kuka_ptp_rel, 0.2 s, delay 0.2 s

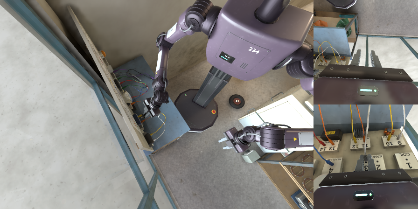R joints -2 35 -22 112 -9 -75 68, 500 -265 215, 51 -25 -83, 44 90 0, 11. L joints 63 66 -77 127 -70 -24 115, 407 199 284, 26 -14 -96, 48 88 0, 30. Torso joints 935. Base. Camera 632 -44 1125, -24 -21 -95, -56 83 -4

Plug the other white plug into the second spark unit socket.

R: PTP_REL {A1 0.57, A2 -0.90, A3 1.05, A4 -1.24, A5 -0.85, A6 0.45, A7 -0.69}
R: GRIP(0.0)
L: PTP_REL {A1 0.04, A2 -0.14, A3 -0.01, A4 0.00, A5 -0.11, A6 -0.06, A7 0.14}
